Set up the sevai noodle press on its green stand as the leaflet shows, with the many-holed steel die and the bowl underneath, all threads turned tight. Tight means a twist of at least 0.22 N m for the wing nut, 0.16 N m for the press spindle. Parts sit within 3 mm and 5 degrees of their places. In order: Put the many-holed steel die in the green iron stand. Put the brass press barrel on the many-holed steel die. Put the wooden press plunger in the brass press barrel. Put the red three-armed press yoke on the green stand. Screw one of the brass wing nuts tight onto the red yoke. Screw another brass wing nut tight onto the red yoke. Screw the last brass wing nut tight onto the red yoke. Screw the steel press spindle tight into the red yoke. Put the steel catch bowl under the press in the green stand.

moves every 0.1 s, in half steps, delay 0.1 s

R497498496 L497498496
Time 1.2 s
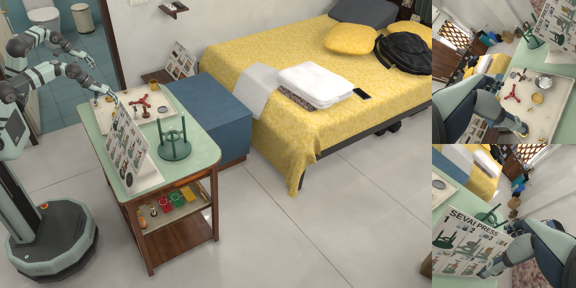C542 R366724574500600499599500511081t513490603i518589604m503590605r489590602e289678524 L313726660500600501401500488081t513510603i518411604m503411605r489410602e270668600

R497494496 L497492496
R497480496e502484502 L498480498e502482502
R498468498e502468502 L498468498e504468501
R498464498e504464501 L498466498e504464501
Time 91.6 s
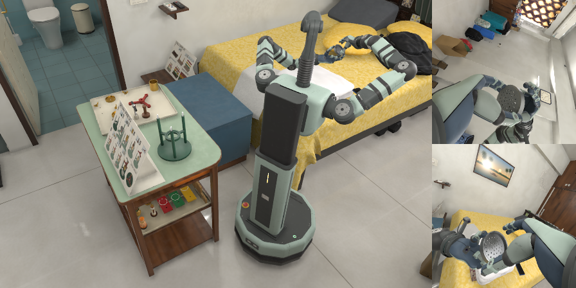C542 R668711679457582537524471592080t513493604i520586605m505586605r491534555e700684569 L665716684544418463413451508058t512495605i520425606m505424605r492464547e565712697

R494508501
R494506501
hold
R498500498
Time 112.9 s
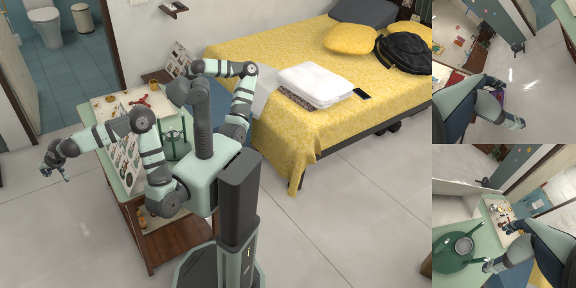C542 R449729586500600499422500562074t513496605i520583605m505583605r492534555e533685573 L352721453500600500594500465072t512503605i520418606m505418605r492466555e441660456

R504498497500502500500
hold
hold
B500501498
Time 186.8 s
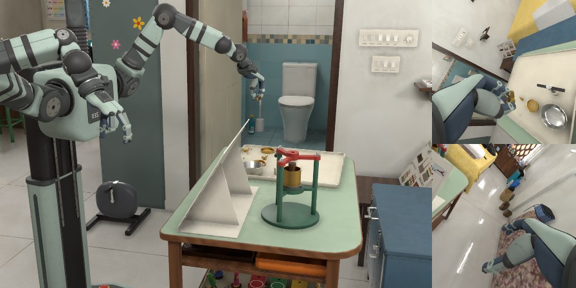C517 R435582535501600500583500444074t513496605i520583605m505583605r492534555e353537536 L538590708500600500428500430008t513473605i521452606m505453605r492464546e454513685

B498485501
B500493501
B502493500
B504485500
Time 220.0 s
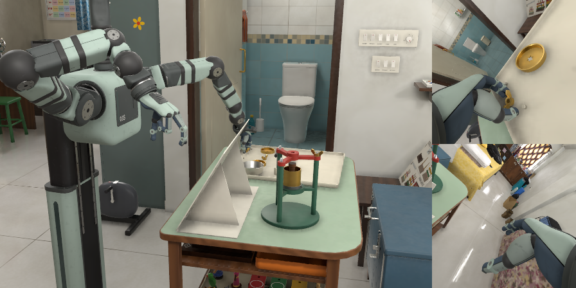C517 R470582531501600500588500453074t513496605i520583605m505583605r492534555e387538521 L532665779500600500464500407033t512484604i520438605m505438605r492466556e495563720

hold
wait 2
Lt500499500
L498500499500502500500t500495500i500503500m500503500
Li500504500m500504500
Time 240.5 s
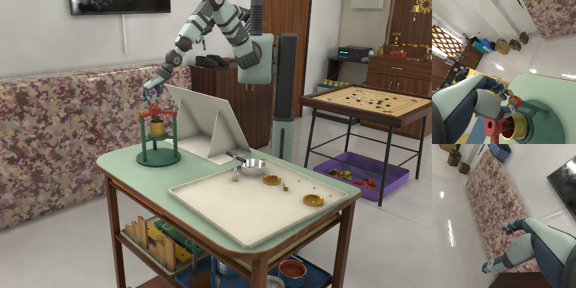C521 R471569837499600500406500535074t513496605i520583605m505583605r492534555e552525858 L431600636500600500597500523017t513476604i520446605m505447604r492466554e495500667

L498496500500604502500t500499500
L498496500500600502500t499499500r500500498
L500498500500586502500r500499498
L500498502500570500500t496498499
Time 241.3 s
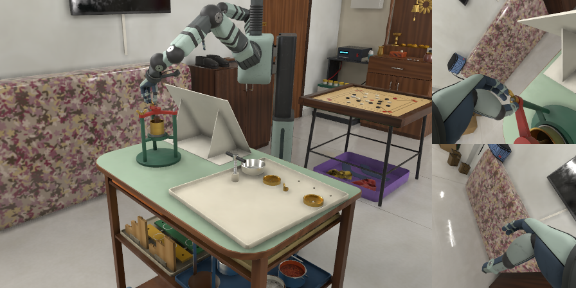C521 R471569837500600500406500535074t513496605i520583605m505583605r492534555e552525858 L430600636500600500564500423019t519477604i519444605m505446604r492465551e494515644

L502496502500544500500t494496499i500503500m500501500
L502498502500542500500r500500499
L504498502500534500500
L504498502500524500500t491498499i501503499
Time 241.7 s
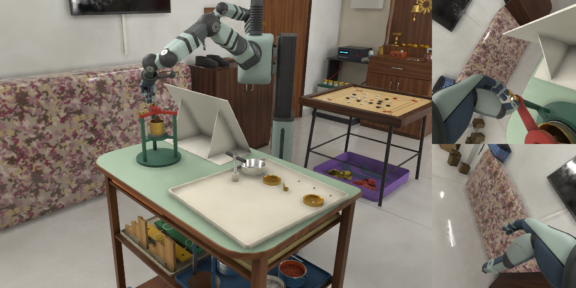C521 R471569837500600500406500535074t513496605i520583605m505583605r492534555e552525858 L429600636500600500539500408018t522476604i518443606m505447604r492465551e491523640

L504498502500518500500t491500500m500499500
L504498502500516500500i502502499r500500501
L504496502500516500500t491498499i502503499
L504496502500516500500t491494499i501505499m500502500r499500500
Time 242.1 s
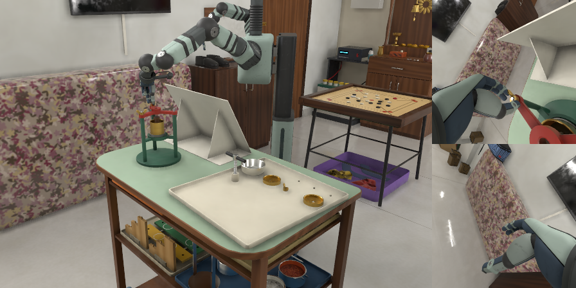C521 R471569837500600500406500535074t513496605i520583605m505583605r492534555e552525858 L429600636501600500528500404019t523476604i518443605m505446604r492465551e490527638

L504498500500494500500r500500498
hold
Lr500499498
hold
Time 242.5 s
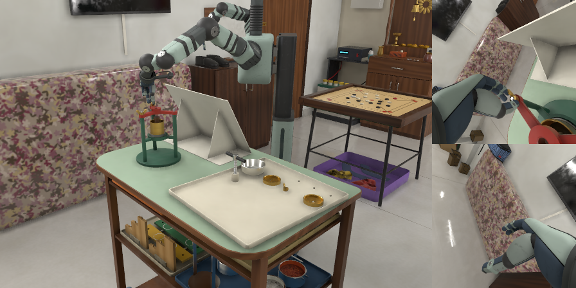C521 R471569837499600500406499535074t513496605i520583605m505583605r492534555e552525858 L429600636500600500530500405016t522475604i518443605m505448604r492465549e490527638

hold
L504496504500480500500t494497499i501504499m500499500
L504494506500456502500t493501500i501502500m500497501r500501502
L506492506500444502500t492504500i501498500m500494501r500502506
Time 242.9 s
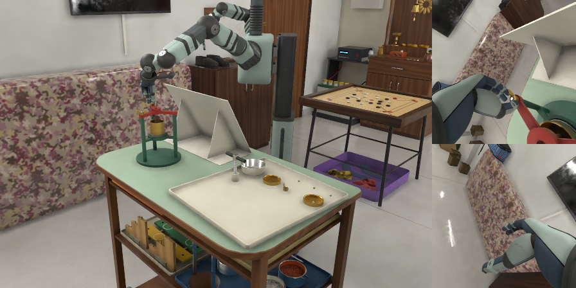C521 R471569836500600500406500535074t513496605i520583605m505583605r492534555e551525858 L429600636501600500540500408017t520475604i518444605m505448604r491464549e490525639

L506486504500446500500t493505500i501496500m500494501
L506468502500466500500t494504500i501496500r500501505
L504452500r500500502
L502448498t499501500
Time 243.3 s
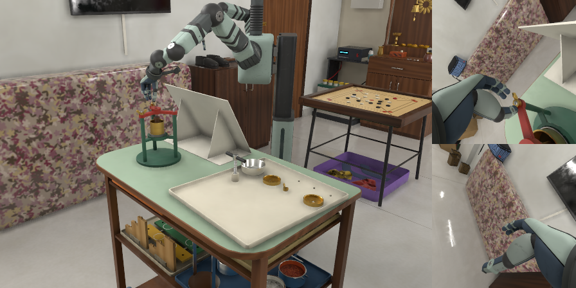C521 R471569837500600500406500535074t513496605i520583605m505583605r492534555e551525858 L430596637500600500565500424027t512480604i520441605m505441606r491467555e494514645

L502456498
L504474500t501500500
hold
hold
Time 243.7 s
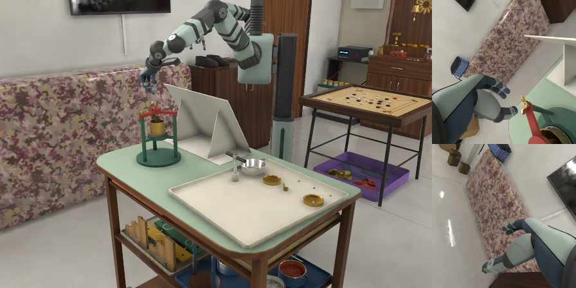C521 R471569837500600500406500535074t513496605i520583605m505583605r492534555e551525858 L430589636500600500565500424027t512481604i520440605m505441606r491466555e497511646

L502498500
B500500501
B500500509
B500500523
B501500540
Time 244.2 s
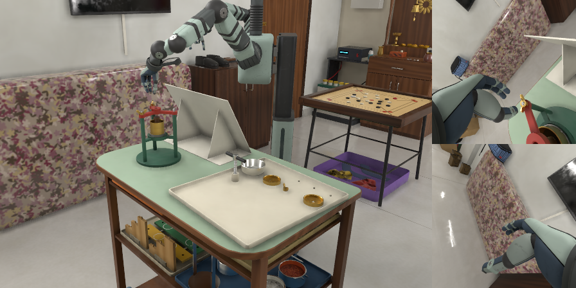C521 R470569835500600500406500533074t513496605i520583605m505583605r492534555e550525858 L432588635500600500566500425028t513481604i520440605m505441606r491466555e498511645

B501501554
B502501565
B502501571
B501500572
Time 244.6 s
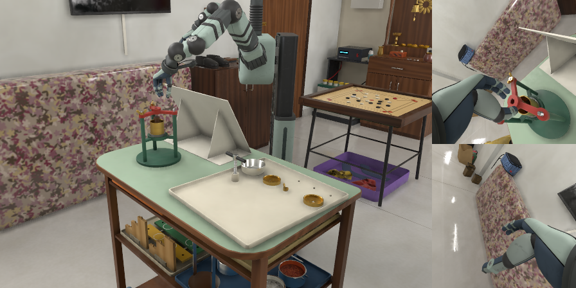C521 R454569819500600500402500518074t513496605i520583605m505583605r492534555e533525855 L449588615500600500578500437028t513481604i520440605m505441606r491466555e511511637

L502498502 B501501569
B501501561
B501500550
B500500535
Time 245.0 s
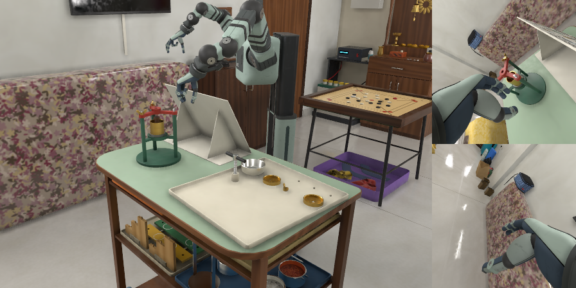C521 R441569797500600500400500499074t513496605i520583605m505583605r492534555e510525847 L474588596499600500588501453028t513481604i520440605m505441606r491466555e532511629

B501500518
hold
hold
hold
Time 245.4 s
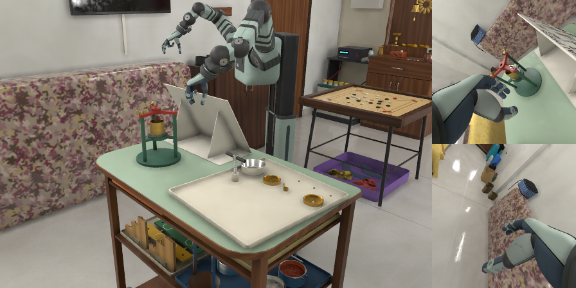C521 R437569792500600500400500494074t513496605i520583605m505583605r492534555e502525843 L480589592500600500590501457028t513481604i520440605m505441606r491466555e538511627

hold
hold
hold
hold
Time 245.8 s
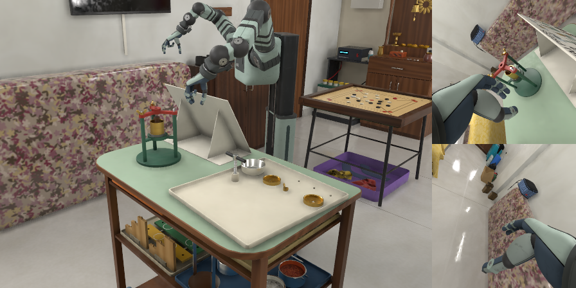C521 R437569792500600500400500494074t513496605i520583605m505583605r492534555e502525844 L480589592500600500590500457028t513481604i520440605m505441606r491466555e538511627

L516484502500486500500t500501500m500499500
L532474500500468500500t500503500i500498500m500497500
L554482498500448500500e508452550
L568500494500434500500i500498500e482456558
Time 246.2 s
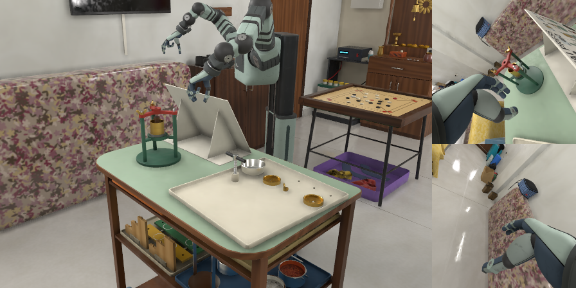C521 R437569792500600500400500494074t513496605i520583605m505583605r492534555e502525844 L484586592499600500596501471030t512482604i520439605m505439606r491466555e540507631

L572516490500428500500e462468556
L570526484500426500500e452484546
L570532480502426500500e464492532
L570534476502426500500
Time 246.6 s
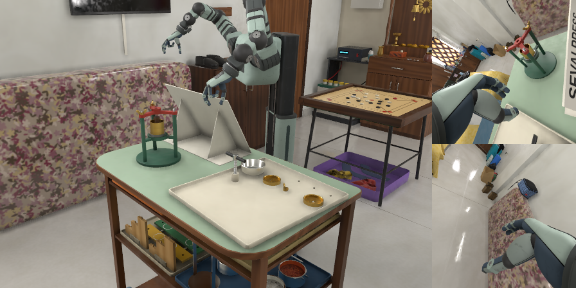C521 R437569792500600500400500494074t513496605i520583605m505583605r492534555e502525844 L499589589499600500598501522033t512484604i520438605m505438606r491466555e535500642

L572536474500428498500
L572540474500428498500
L568542472500426498500
L566542468500426500500
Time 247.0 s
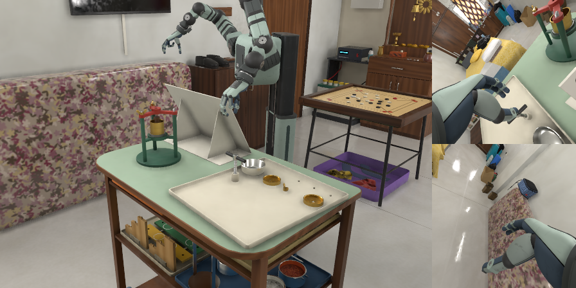C521 R438569792499600500400499494074t513496605i520583605m505583605r492534555e502525844 L513597584500600500573500568033t512484604i520438605m505438606r491466555e531499644

L564544464500426500500
L566546462500426498500
L564546462500426498500
L564546460500426500500e468538472
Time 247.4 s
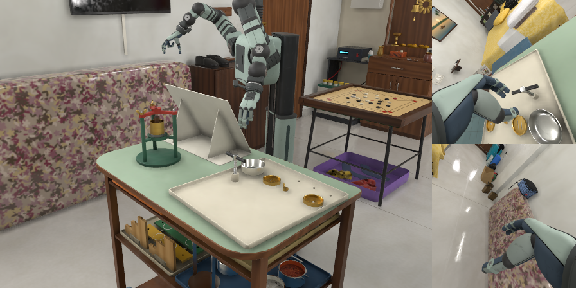C521 R437569792500600500400500494074t513496605i520583605m505583605r492534555e502525844 L527606576500600500528500596033t512484604i520438605m505438606r491466555e525504642

L562548458500426500500e476542466
L560548454500426500500
L558550452500426500500
L556550452500426500500
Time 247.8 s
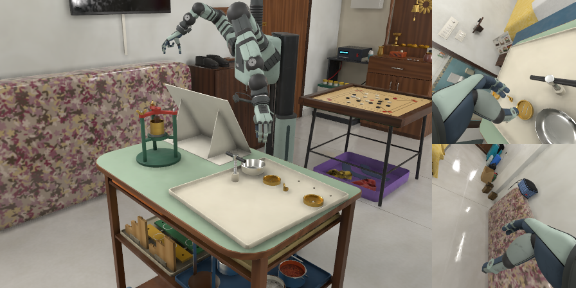C521 R437569792500600500400500494074t513496605i520583605m505583605r492534555e502525844 L539616567500600500476500597033t512484604i520438605m505438606r491466555e520513635

L556552450500426500500
L554554448500426500500
L552558448502428498500
L548560448502430498500
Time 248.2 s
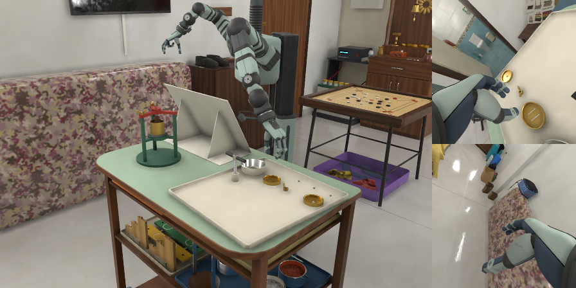C521 R437569792500600500400500494074t513496605i520583605m505583605r492534555e502525844 L550627556500600500430500572033t512484604i520438605m505438606r491466555e520526625

L542558452500438500500
L534556458498448500500
L524548470498462500500
L514540482500476500500
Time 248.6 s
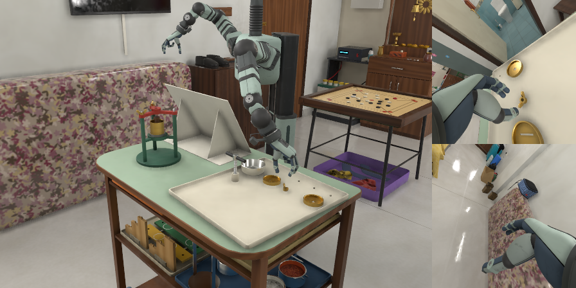C521 R437569792500600500400500494074t513496605i520583605m505583605r492534555e502525844 L558640547500600500407500537033t512484604i520438605m505438606r491466555e526545614

L506526494500490500500
L502514500
L500506502
hold
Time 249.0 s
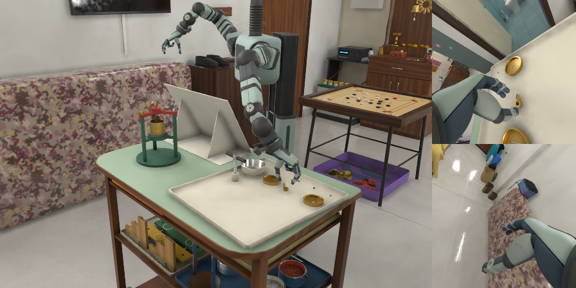C521 R437569792500600500400500494074t513496605i520583605m505583605r492534555e502525844 L560645545500600500404500529033t512484604i520438605m505438606r491466555e528554612

hold
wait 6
L500498504
hold
hold
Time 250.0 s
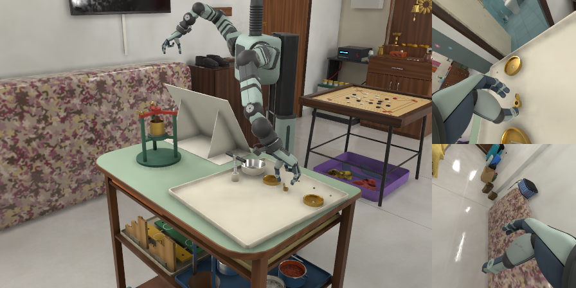C521 R437569792500600500400500494074t513496605i520583605m505583605r492534555e502525844 L559645545500600500405500530033t512484604i520438605m505438606r491466555e528554612

hold
L502500502
L502506502
L502510502498502500500
L502510502
L502510504
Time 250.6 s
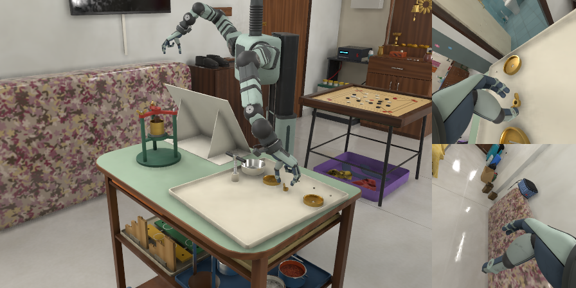C521 R437569792500600500400500494074t513496605i520583605m505583605r492534555e502525844 L560647545500600500405500530033t512484604i520438605m505438606r491466555e528555612

L502510504
L502510502
L500508500
L500508502
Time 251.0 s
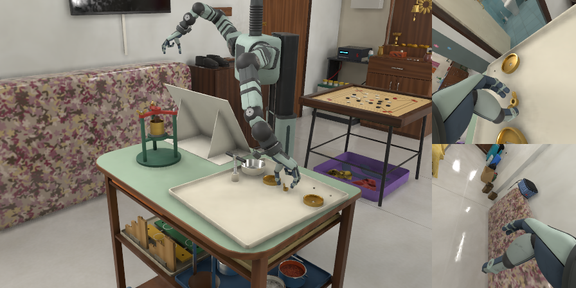C521 R437569792500600500400500494074t513496605i520583605m505583605r492534555e502525844 L560649545500600499405500531033t512484604i520438605m505438606r491466555e528557611

L502510504
L502510502
L502506502
L502504502
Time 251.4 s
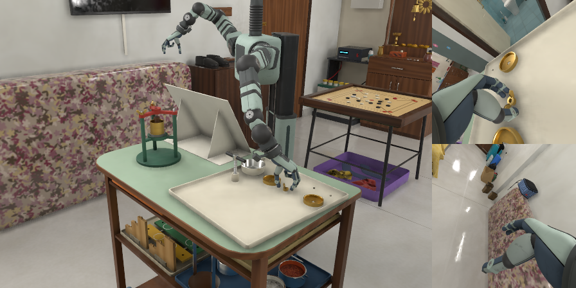C521 R437569792500600500400500494074t513496605i520583605m505583605r492534555e502525844 L560651545500600499405500531033t512484604i520438605m505438606r491466555e528559611

L502504502
L500504502
L502504502
L502498502
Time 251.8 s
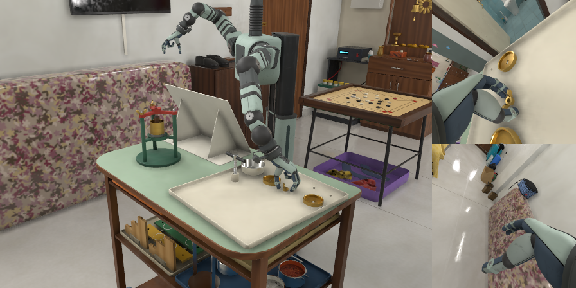C521 R437569792500600500400500494074t513496605i520583605m505583605r492534555e502525844 L560652545500600499405501531033t512484604i520438605m505438605r491466555e529560611

hold
Lm501499500
hold
hold
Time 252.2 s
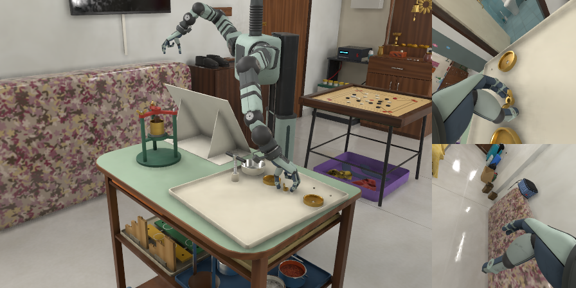C521 R437569792500600500400500494074t513496605i520583605m505583605r492534555e502525844 L560652545500600499405500531033t512484604i520438605m505438605r491466555e529560611

hold
L500498502502502502500t500499500i500501500m500502500
L500500502t500495500i500505500m499505500
hold
L500500502500502500500t500496500i500505500m500505500
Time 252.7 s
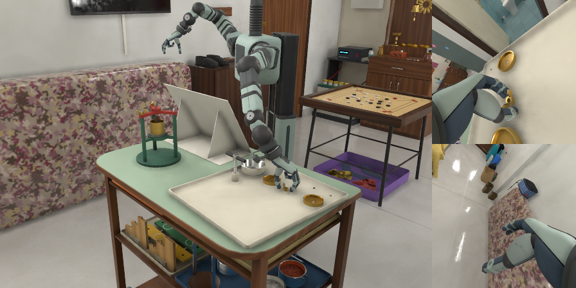C521 R437569792500600500400500494074t513496605i520583605m505583605r492534555e502525844 L560652545500600500405500532029t513481604i520440605m505441605r491466555e529560611

Lt500496500i500506500m500505500
Li500506500m500505500
Lt500497500i500506500m500505500
Lt500496500i500506500m500505500
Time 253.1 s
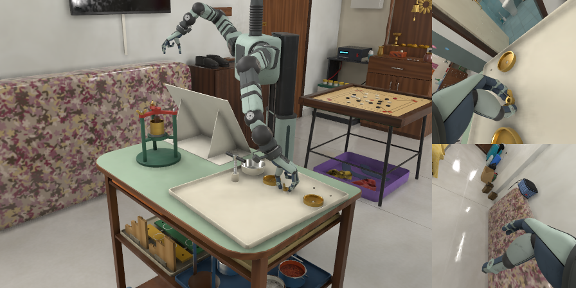C521 R437569792500600500400500494074t513496605i520583605m505583605r492534555e502525844 L560652545500600500405500532018t513477604i520445606m505447605r491466555e529560611

Li500507500m500505500
Lt500496500i500507499m500505499
Lt500501500i500504499m500506500
Lt500499500i499503499m500501500
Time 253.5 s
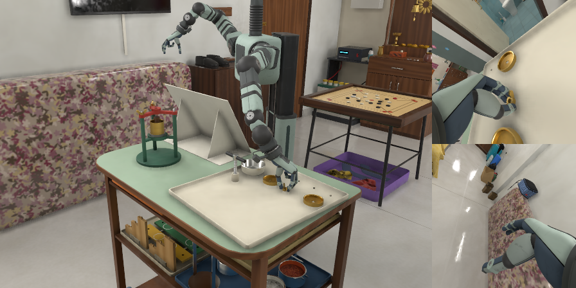C521 R437569792500600500400500494074t513496605i520583605m505583605r492534555e502525844 L560652545500600500405500532011t512475605i521451606m505452605r491466555e529560611

Lt501492498i499505499m500502499r500500499
Lt502486496i498506498m500503497r500500497
Lt502484495i498508497m500505497
hold
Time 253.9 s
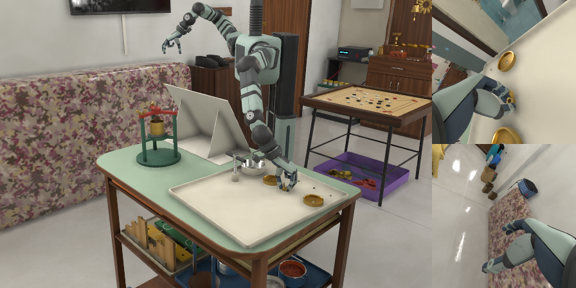C521 R437569792500600500400500494074t513496605i520583605m505583605r492534555e502525844 L559652545500600500405500533009t513474604i520452606m505453605r491466554e529560611

L502496502i498509497m499506497r500500498
L498468504r500500498
L488436508500502500500r500500498
L468408524500508500500r500500498
